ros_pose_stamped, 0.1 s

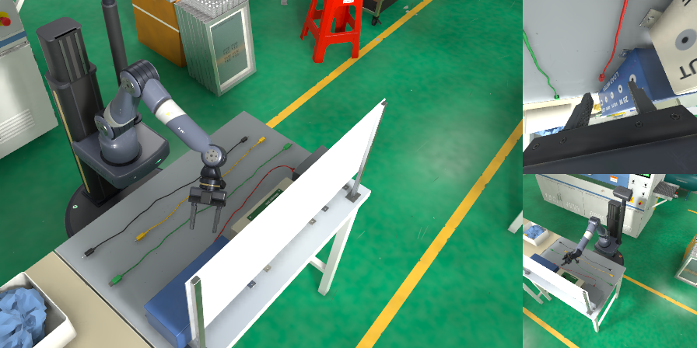R 656 -130 89, 39 -64 -66, 85 52 -1, 60. Base. Camera 1277 -707 1345, -38 53 -76, 76 64 6
pose: {position: {x: 0.6560, y: -0.1298, z: 0.0891}, orientation: {x: 0.443, y: 0.795, z: -0.204, w: 0.360}}
gripper: {position: 0.0600}
base: {forward: 0.0000, left: 0.0000, turn_left: 0.000}

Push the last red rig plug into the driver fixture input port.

pose: {position: {x: 0.6571, y: -0.1802, z: 0.0763}, orientation: {x: 0.491, y: 0.767, z: -0.226, w: 0.347}}
base: {forward: 0.0001, left: 0.0000, turn_left: 0.000}
